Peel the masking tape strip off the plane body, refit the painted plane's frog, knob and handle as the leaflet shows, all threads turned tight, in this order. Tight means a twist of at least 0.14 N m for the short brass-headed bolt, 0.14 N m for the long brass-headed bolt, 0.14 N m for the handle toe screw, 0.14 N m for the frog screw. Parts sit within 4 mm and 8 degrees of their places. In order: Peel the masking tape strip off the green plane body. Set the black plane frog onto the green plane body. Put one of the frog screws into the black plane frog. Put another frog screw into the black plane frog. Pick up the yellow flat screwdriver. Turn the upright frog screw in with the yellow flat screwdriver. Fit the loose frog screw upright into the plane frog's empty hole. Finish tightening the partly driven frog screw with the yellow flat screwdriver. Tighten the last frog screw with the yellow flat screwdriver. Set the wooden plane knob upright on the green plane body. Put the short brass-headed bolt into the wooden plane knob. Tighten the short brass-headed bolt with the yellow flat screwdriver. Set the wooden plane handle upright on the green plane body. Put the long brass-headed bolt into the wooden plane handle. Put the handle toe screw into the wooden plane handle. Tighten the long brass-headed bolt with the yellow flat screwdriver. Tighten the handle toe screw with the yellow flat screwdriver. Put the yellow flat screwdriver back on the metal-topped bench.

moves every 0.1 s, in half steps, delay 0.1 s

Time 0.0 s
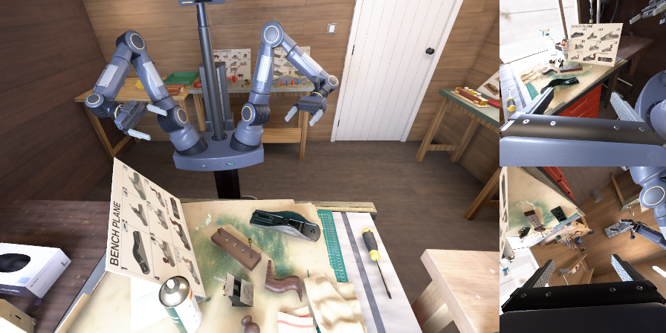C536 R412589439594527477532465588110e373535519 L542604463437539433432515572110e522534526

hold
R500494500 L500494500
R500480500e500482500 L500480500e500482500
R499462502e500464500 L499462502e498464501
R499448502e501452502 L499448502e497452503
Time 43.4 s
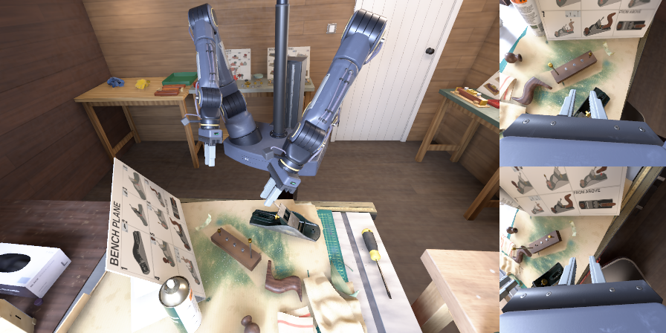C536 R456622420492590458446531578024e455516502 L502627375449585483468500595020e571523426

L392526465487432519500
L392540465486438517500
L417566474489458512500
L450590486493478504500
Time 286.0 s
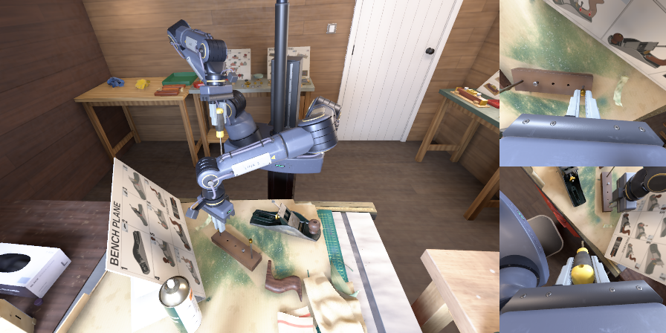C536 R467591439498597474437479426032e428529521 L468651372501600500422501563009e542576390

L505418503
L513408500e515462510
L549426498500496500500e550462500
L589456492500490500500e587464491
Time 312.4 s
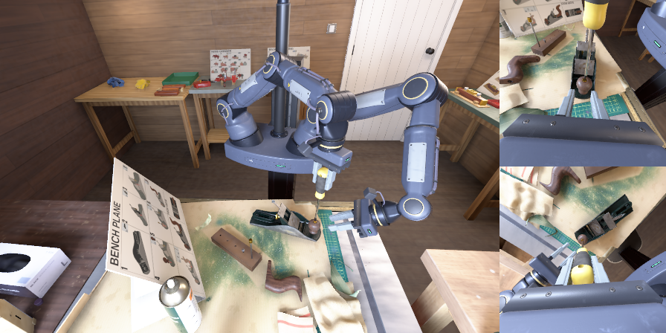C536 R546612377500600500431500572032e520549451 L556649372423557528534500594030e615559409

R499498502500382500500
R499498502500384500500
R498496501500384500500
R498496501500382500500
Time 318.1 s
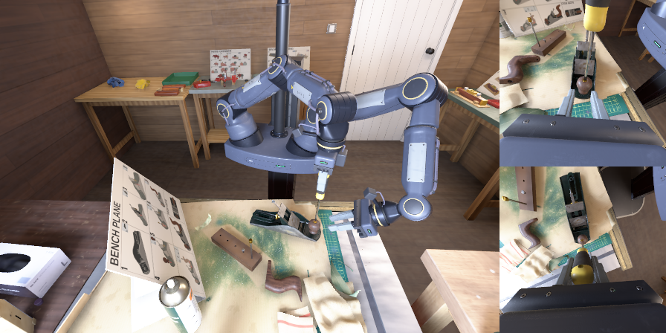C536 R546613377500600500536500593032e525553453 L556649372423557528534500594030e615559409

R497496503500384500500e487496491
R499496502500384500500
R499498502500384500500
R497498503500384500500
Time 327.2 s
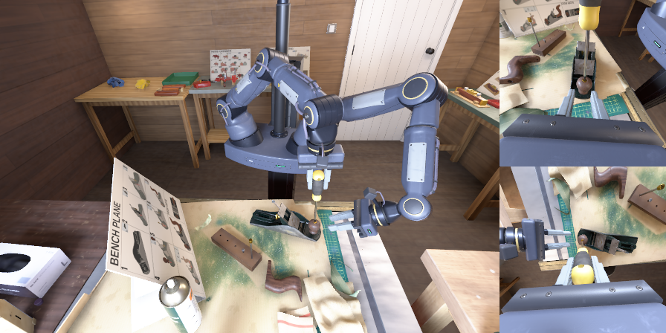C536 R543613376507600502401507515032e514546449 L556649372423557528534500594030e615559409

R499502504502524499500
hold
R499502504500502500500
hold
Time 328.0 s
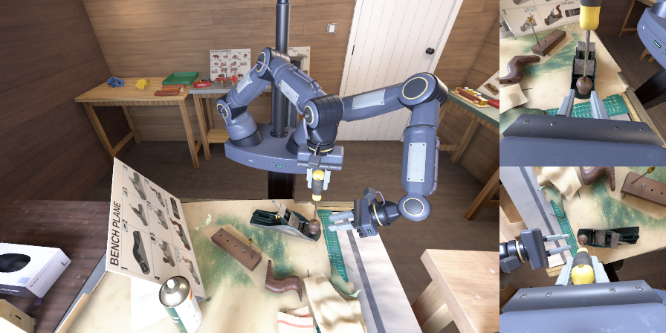C536 R543613376507600502405506530032e515546450 L556649372423557528534500594030e615559409

R511468517498508513500
R502468548500510513500
R478468575
R449468596
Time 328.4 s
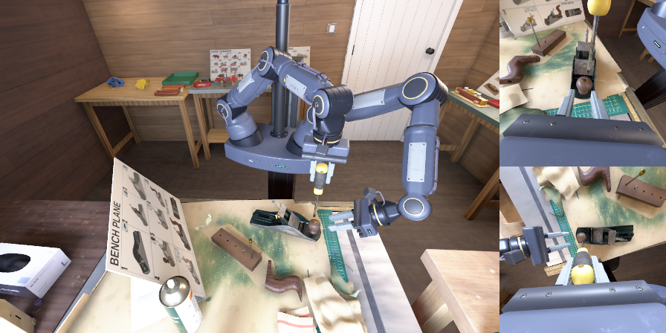C536 R544608380501600501405500531032e517544453 L556649372423557528534500594030e615559409

R426470601e468418597 L497492503
R406474592498500501500e457428594 L499460502499502498500
R399478582494500502500 L499428502496510495500
R394480579490500503500 L496422501489534483500
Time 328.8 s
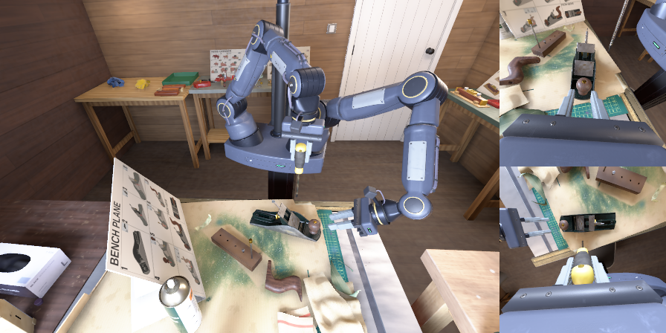C536 R530603398501600500405501532032e510527473 L556646372423557528535500594030e614557410

R392480580488500503500 L491436498481560470500
R394480577489500505500 L486456487475574466500
R394478577487500506500e411468595 L481472477471576467532
R394476577487500506500e398478599 L477486471467576472500
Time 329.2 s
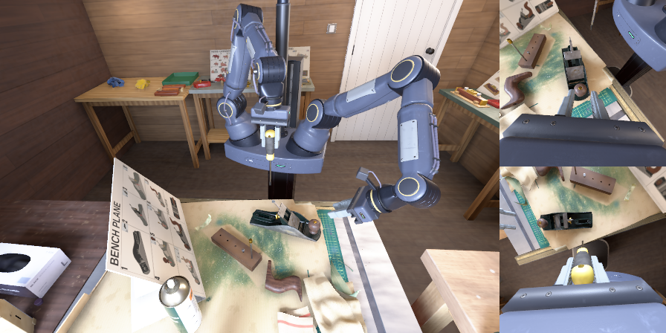C536 R508599414499600492405502531032e494517492 L555633370448573544565501576030e603549409

R397478576487500504500e380488594 L476494469464572477500
R416484560488500503500 L480498475469558486500
R438488545492500502500 L484500480475544493500
R452488535495502504500 L489504483480534496500
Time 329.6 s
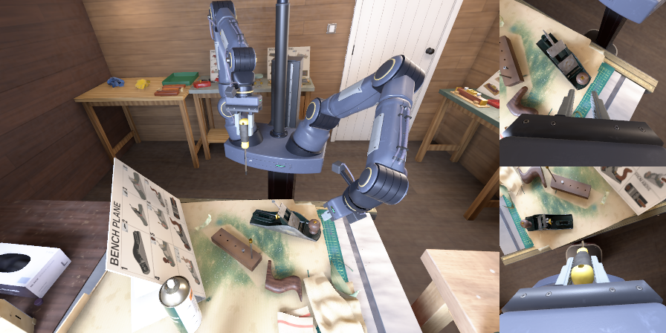C536 R488595428498598483405503531032e470514510 L551631364483589542593501536030e591547404

R458490533497502503500 L489502484482530495500
R453490537497500503500e309564483 L485500484480534496500
R440488543494500502500e311588487 L479500479475544499500
R427484549490502501500 L477500473469552501500
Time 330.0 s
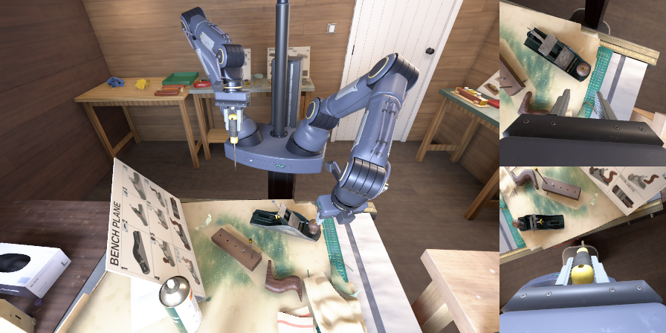C536 R479594435496598480405502531032e440521511 L548632360495595532599501512055e587546404

R428482553492502502500 L474498470464560504500
R434484551 L469498465461568509500
R453488537499502502500e451556525 L465500460459574516500e518492511
R478494517 L461500461460574520500e529500508
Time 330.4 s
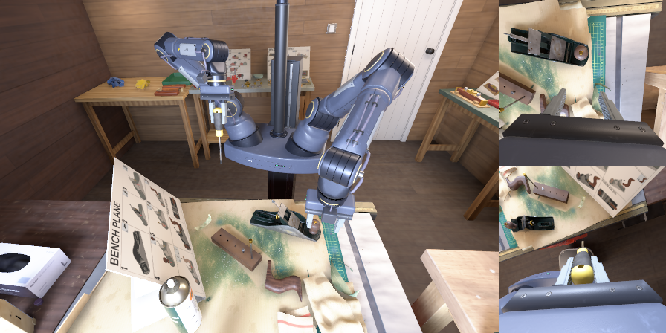C536 R465591444495597475405504531032e413540514 L543632353502600509595501469062e586543406

L460498462464574525500
L456496465467574531500
L455496467473574535500
L451494469478574538500
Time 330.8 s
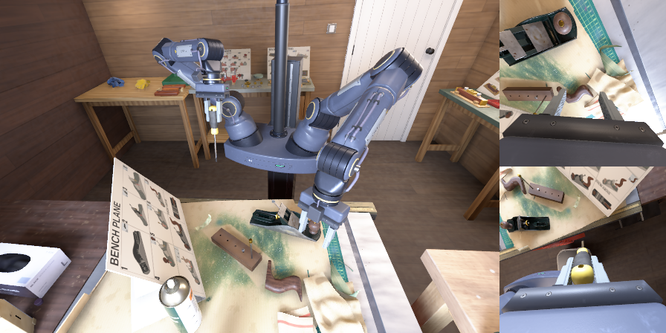C536 R462591446495597475405503532032e410544515 L534632345483597486566501425062e593544407

L451494469483572541500
L447494470488574543500e546616451
L445496470493576546500
L443498469499576546500
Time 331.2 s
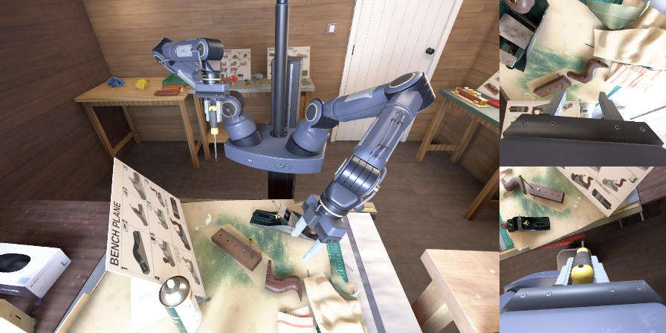C536 R462591446495597475405503532032e410544515 L524631338451586491519501402062e603560401

L448522472502558535500
L453556474502534520500
L468576482500514508500
L488576493
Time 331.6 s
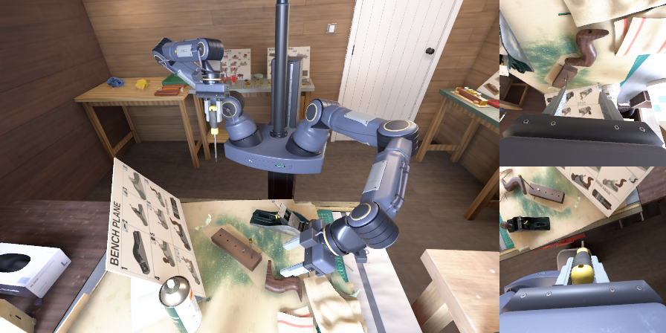C536 R462591445495597475405503532032e410544515 L513636331432571516477500403062e595586388

L498558499
L502526501
hold
hold
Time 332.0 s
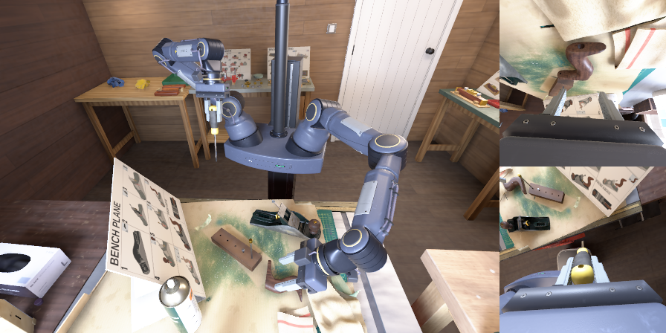C536 R462591446495597475405503532032e410544515 L511648330431571517476500403062e591593387

hold
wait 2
R503498503 L502498501
hold
R502500501
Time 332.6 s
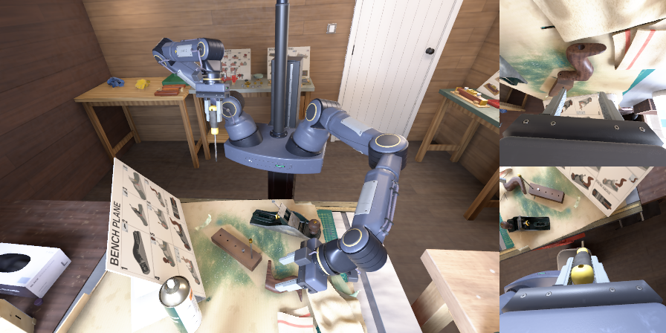C536 R462591446495597475405503532032e410544515 L512648330431571517476500403062e592593387

hold
R501498502500498500500
L501504502499500498500
L494524502497496490500
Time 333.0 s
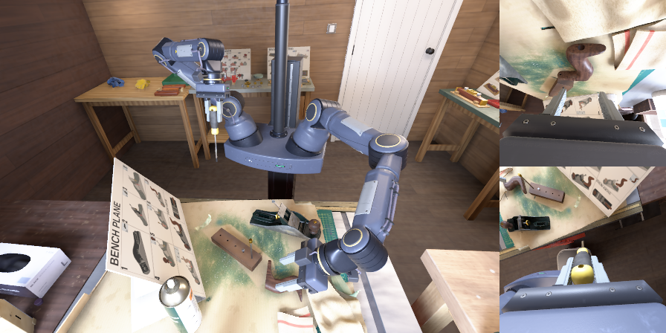C536 R462591446495597475405503531032e410543515 L512648330431571517476500403062e592593387

L490544503495492483500
L487554504495492483500
L488552503497494488500
L491546505498496494500
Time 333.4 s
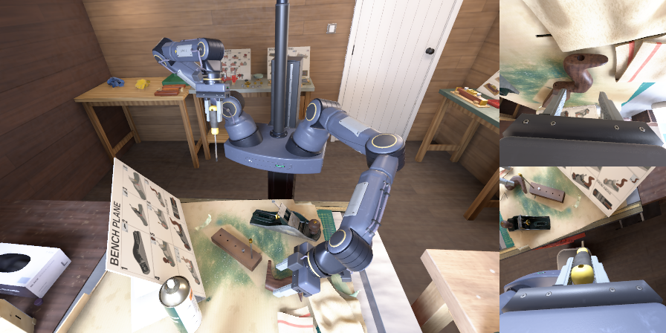C536 R462591446495597475405503531032e410544515 L510657330438578512480500402062e590593386

L495534504
L499516502
hold
hold
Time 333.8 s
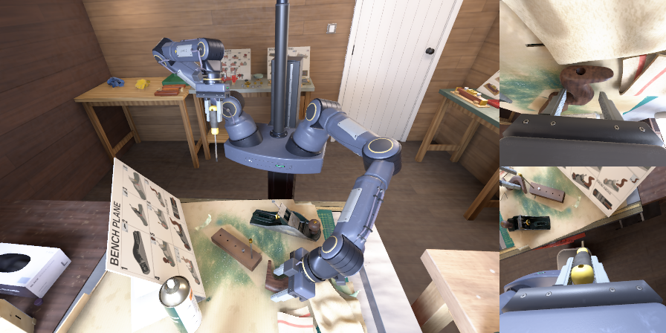C536 R462591446495597475405503531032e410544515 L509663330439579511482500402062e588596386

L501498502
L501500502
L502504501
hold
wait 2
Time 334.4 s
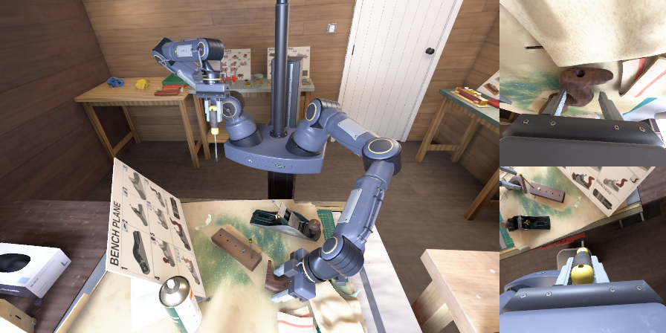C536 R462591446495597475405503531032e410544515 L509664330439579511482500402062e588596386

L501498502500500500460
L501498502500500500460
L501500502500500500460
hold
L501498502500500500460
L501498502500500500490
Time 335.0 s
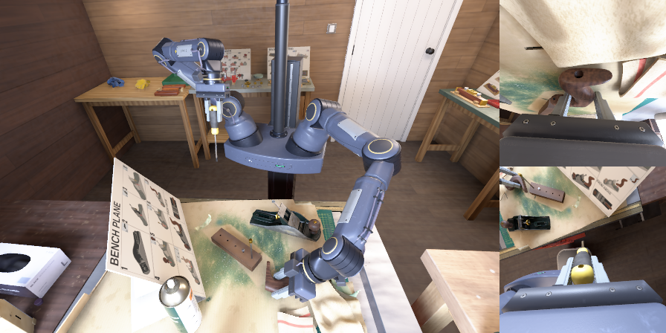C536 R462591446495597475405503531032e410544515 L509664330439579511482500402042e588596386

L501498502500500500490
L501498502500500500490
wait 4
R513500473 L501484502
R523500445 L501466502e504490501
R529498435 L500450500
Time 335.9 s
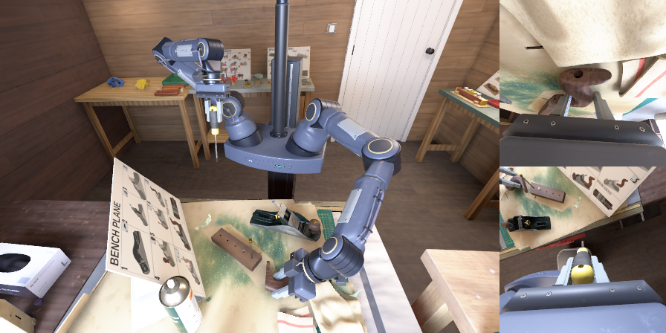C536 R463591444495597475405503531032e412541514 L509663330440579511482500402042e588596386

R525496443e586430487 L502438501
R515498466e562456498 L501422504499504496500
R505498488e530482502 L502404506497512490500
L501400512493532475500
